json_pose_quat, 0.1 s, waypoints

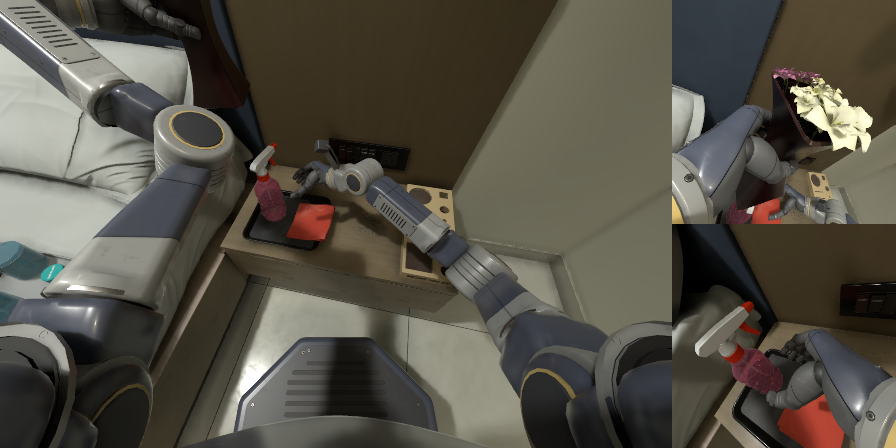R 597 113 147, -9 80 -60, 99 0 -15, 64, tips 15 8 124, 21 87 125, 4 87 125, -13 87 122, -27 89 109. L 622 236 509, 3 -91 -42, -100 -3 -1, 45, tips 15 -19 124, 21 -79 125, 4 -79 125, -13 -79 122, -27 -80 109. Base. Head 0 54. Camera 107 1 652, 58 0 -82, 0 -100 0
{"right": {"position": [0.597, 0.113, 0.147], "rotation": [0.360, -0.655, -0.607, -0.269], "gripper": 0.064, "thumb": [0.015, 0.008, 0.124], "index": [0.021, 0.087, 0.125], "middle": [0.004, 0.087, 0.125], "ring": [-0.013, 0.087, 0.122], "little": [-0.027, 0.089, 0.109]}, "left": {"position": [0.622, 0.236, 0.509], "rotation": [0.374, 0.603, -0.590, 0.386], "gripper": 0.045, "thumb": [0.015, -0.019, 0.124], "index": [0.021, -0.079, 0.125], "middle": [0.004, -0.079, 0.125], "ring": [-0.013, -0.079, 0.122], "little": [-0.027, -0.080, 0.109]}, "base": [0.000, 0.000, 0.000], "head": [-0.001, 0.950]}

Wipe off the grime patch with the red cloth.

{"right": {"position": [0.591, 0.104, 0.139], "rotation": [0.304, -0.676, -0.633, -0.224], "thumb": [0.014, 0.007, 0.124], "index": [0.021, 0.087, 0.126], "middle": [0.004, 0.086, 0.125]}, "left": {"position": [0.622, 0.236, 0.510], "rotation": [0.375, 0.604, -0.588, 0.385], "gripper": 0.030, "thumb": [0.019, -0.064, 0.105], "index": [0.020, -0.051, 0.119], "middle": [0.004, -0.066, 0.122], "ring": [-0.012, -0.075, 0.121], "little": [-0.027, -0.077, 0.109]}, "head": [-0.011, 0.950]}
